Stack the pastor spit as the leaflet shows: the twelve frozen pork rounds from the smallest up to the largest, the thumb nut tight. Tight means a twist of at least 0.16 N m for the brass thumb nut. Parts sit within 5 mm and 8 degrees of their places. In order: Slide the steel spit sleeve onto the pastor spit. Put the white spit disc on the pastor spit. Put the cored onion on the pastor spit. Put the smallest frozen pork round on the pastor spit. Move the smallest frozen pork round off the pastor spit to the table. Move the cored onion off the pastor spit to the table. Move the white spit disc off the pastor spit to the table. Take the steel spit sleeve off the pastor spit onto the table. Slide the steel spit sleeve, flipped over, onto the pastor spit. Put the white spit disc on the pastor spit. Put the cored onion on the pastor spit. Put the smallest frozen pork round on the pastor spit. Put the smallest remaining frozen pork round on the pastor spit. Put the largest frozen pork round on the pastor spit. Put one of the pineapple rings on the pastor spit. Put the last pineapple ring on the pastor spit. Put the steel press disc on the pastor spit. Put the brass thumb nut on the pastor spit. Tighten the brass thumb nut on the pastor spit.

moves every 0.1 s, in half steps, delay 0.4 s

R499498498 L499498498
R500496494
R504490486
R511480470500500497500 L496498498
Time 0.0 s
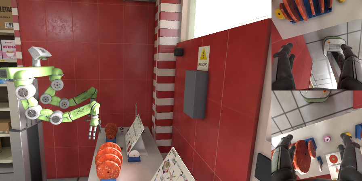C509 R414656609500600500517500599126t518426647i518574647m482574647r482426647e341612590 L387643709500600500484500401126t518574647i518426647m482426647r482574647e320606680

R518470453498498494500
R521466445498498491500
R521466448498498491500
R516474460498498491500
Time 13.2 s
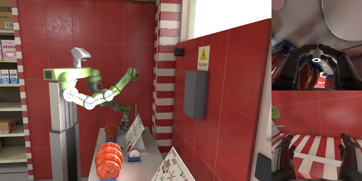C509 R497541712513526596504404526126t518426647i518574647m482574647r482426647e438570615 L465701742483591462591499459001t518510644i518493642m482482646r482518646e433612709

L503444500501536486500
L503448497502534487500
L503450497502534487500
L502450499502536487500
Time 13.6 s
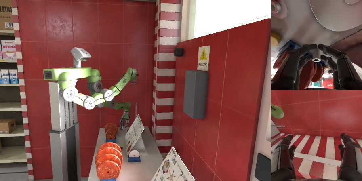C509 R497541712513526596504404526126t518426647i518574647m482574647r482426647e438570615 L466691743485593466584494446001t518510644i518493642m482482646r482518646e431609704

L502452499502536487500
L502454496502536487500
L503454497504536489500
L503454497504534489500
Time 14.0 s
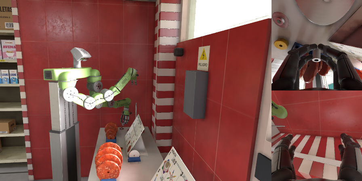C509 R497541712513526596504404526126t518426647i518574647m482574647r482426647e438569615 L468678743487595473563487423001t518510644i518493642m482482646r482518646e428607700

L503456497504536489500
L504458499505536490500
L506458498505536490500
L507456499505536490500
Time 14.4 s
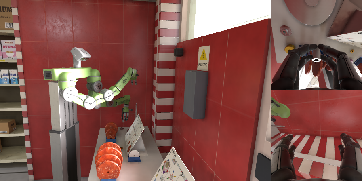C509 R497541712513526596504404526126t518426647i518574647m482574647r482426647e438570615 L469669744490597479539485409001t518510644i518493642m482482646r482518646e426606696

L507458499505536490500
L506458500506536492500
L506460500506536492500
L507460499505536493500
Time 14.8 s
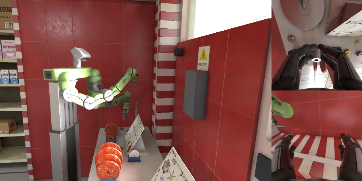C509 R497541712513526596504404526126t518426647i518574647m482574647r482426647e438570615 L470660744493599485512486402001t518510644i518493642m482482646r482518646e425604694

L510460499506536495500
L508460501508536493500
L508462501508536493500
L510460502508536493500
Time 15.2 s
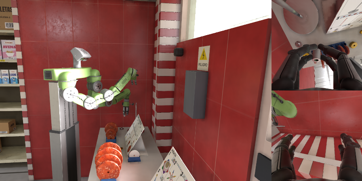C509 R497541712513526596504404526126t518426647i518574647m482574647r482426647e438570615 L472651744496600492484491402001t518510644i518493642m482482646r482518646e425603692

L513460502508536493500
L511462501509538495500
L513464502510538497500
L513464502509536498500
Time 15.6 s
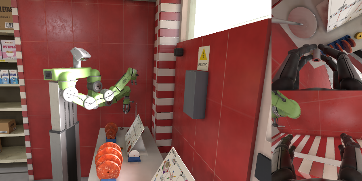C509 R497541712513526596504404526126t518426647i518574647m482574647r482426647e438570615 L475643745499600498458497409001t518510644i518493642m482482646r482518646e425601691

L513464502509536498500
L514464504510536497500
L512464505510536497500
L512466505510536497500
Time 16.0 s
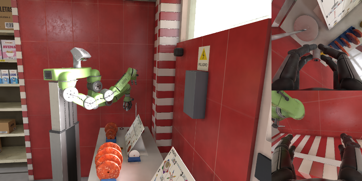C509 R497541712513526596504404526126t518426647i518574647m482574647r482426647e438570615 L478636746503600504435505425001t518510644i518493642m482482646r482518646e426600691

L515466505511536498500e510490505
L517466504511536498500e511486504
L515468505511536498500e512490505
L515470505513536500500
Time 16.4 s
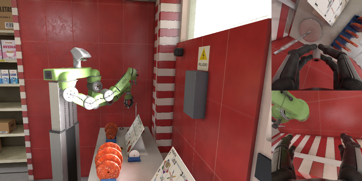C509 R497541712513526596504404526126t518426647i518574647m482574647r482426647e438570615 L482628747507599509417511445001t518510644i518493642m482482646r482518646e428599692

L516468507513536500500
L516470507513536500500e514494507
L516472507514536501500e512490505
L516472507514534501500e512492505
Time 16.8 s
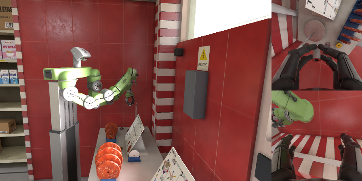C509 R497541712513526596503404526126t518426647i518574647m482574647r482426647e438569615 L486622749511598515406515471001t518510644i518493642m482482646r482518646e430597692

L516474507514534501500e512496505
L518476506515536503500e511496504
L516480507515534503500e510498502
L516480507515534503500
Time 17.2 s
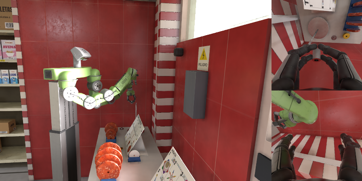C509 R497541712513526596504404526126t518426647i518574647m482574647r482426647e438569615 L490616751516597521401516499001t518510644i518493642m482482646r482518646e432596693

L516484507515534503500
L515486505515534503500
L513494502517534504500
L511500501517532504500
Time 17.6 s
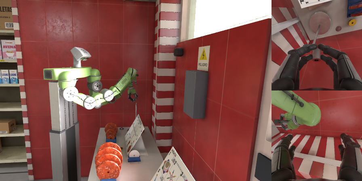C509 R497541712513526596504404526126t518426647i518574647m482574647r482426647e438569615 L495612753520594526404513526001t518510644i518493642m482482646r482518646e434595694

L507504499514526504500
L500504497510518502500
L497502497506510500500
hold
